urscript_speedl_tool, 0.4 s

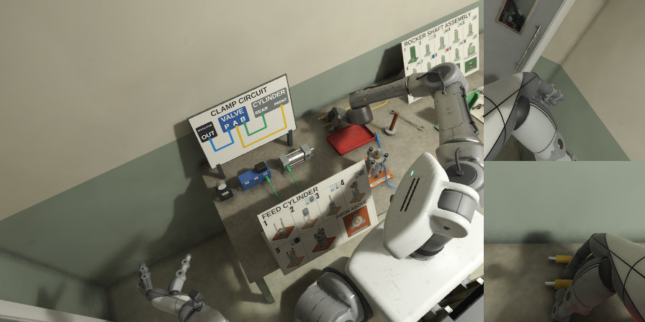R 228 1166 958, -47 88 0, -1 0 100, 7, tips 17 34 122, 18 68 123, 7 47 80, -11 43 71. L -339 759 211, -22 32 92, 97 -1 23, 104, tips 9 10 133, 25 -112 135, 6 -113 135, -11 -113 131. Base. Camera 1990, -14 82 56, 99 17 0

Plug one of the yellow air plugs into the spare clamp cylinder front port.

speedl(in_tool([0.000, 0.000, 0.000, 0.00, 0.00, 0.00]), a=5) # right
rq_move(254) # right
set_thumb([0.002, 0.009, 0.000]) # right
set_index([0.002, -0.011, -0.002]) # right
set_middle([0.000, 0.000, 0.000]) # right
set_ring([0.000, 0.000, 0.000]) # right
speedl(in_tool([0.000, 0.000, 0.000, 0.00, 0.00, 0.00]), a=5) # left
rq_move(0) # left
set_thumb([0.000, 0.000, 0.000]) # left
set_index([0.000, 0.000, 0.000]) # left
set_middle([0.000, 0.000, 0.000]) # left
set_ring([0.000, 0.000, 0.000]) # left
set_base([0.000, 0.000, 0.000])
